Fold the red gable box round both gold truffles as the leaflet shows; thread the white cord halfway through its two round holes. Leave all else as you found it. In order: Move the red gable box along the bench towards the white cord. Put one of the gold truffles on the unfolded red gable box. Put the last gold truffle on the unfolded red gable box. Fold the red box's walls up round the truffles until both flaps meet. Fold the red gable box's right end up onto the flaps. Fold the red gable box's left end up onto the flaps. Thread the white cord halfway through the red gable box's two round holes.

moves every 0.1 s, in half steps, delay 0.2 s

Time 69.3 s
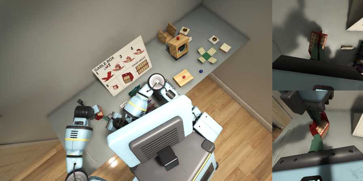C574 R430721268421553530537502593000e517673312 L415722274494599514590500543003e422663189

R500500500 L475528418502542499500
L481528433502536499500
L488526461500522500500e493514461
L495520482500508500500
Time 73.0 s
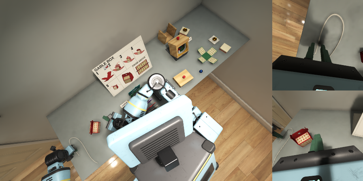C574 R430721268421553531537502593000e517672312 L372750208500600500567500574022e413680144

hold
hold
R489506492499494498500 L500510500500500500478
R481510481499488494500
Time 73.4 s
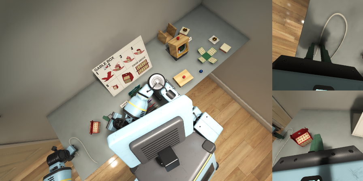C574 R430721268421553531537502593000e517672312 L372753208500600500565500576022e413681144

R465516464499478485500
R450524452499468480523
R445528448498464479500e472508469
R448528448498464479517e472502465 L500508500
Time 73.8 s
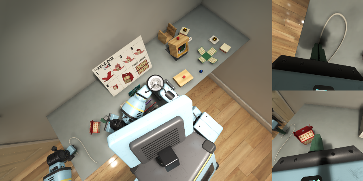C574 R425723262422559520526500597000e515674310 L372753208500600501565500576002e413681144

R461518460498474483500e478504471 L500496500e501490502
R475512475499484489500 L502478504499498498500
R492504489500492496500 L504454520498492496500
L509442538499482494500
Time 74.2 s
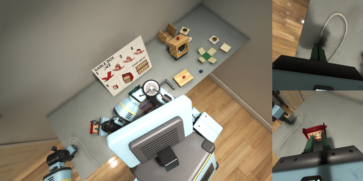C574 R415728253429570503504500600024e509675303 L372752208500600500565500576002e413681144

L513448563498470488500
R498500501 L517462584497462486500
L519472596496458484500e497490601
L519474596496454484500e504492602
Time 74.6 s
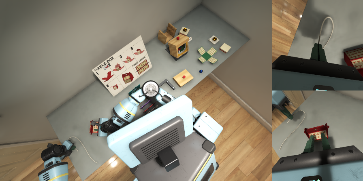C574 R414729252429571501501500600024e509676302 L375741218507600499551497586002e413677152

L521476595496454484500e508500604
L525478593496456484500
L533486580498464488500
L541494560500474491500
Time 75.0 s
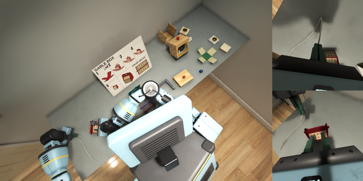C574 R414728252429571501501500600024e508676302 L380736240520598500519496598002e413675174

L538500534501484493500
L531504515
L518504504500498500500
hold
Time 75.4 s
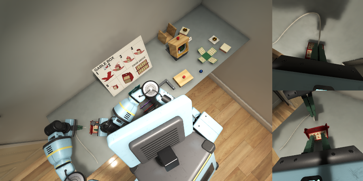C574 R414729252429571501501500600024e508676302 L388734251526596503501496600002e415677184

hold
hold
R494502501 L511498499
R489504501 L521494498e501482488
R486506499 L526490498500498500500e499484485
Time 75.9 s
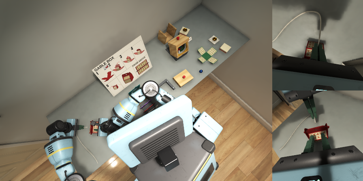C574 R414729252429571501501500600024e508676302 L389735251526597504501496600002e415676183

R486508499 L527492499e501486484
R486508499 L522494499e501488488
R488506499 L521496500
R491502500 L518494500
